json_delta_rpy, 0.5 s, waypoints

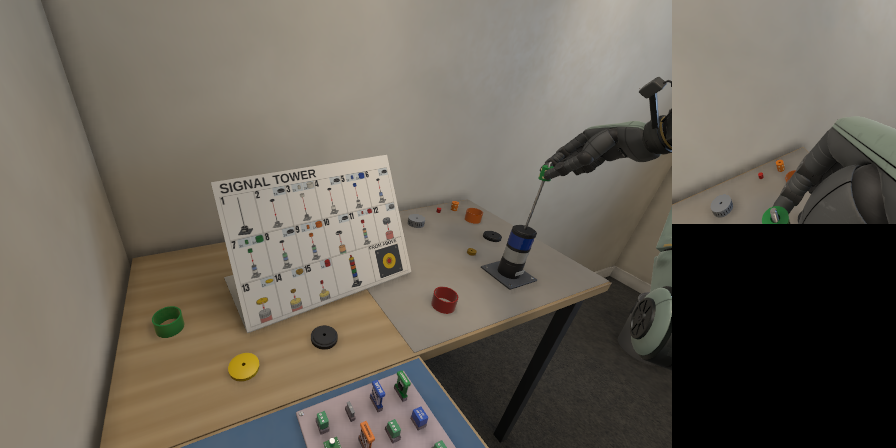R 452 -246 286, 48 48 -73, 69 -72 -2, 8, tips 20 37 148, 21 73 150, 8 55 76, -13 51 67. Base. Camera 68 477 515, 77 -41 -50, -45 -89 4

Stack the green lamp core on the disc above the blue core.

{"arm": {"position": {"x": -0.2, "y": -0.3, "z": -98.6}, "rotation": {"roll": -0.5, "pitch": -0.6, "yaw": 0.0}, "grip": 0.00, "thumb": {"thumb_x": 1.7, "thumb_y": 11.0, "thumb_z": -2.3}, "index": {"index_x": 1.5, "index_y": -10.6, "index_z": -3.0}, "middle": {"middle_x": 0.0, "middle_y": -0.8, "middle_z": 0.6}, "ring": {"ring_x": 0.0, "ring_y": -0.4, "ring_z": 0.2}}}
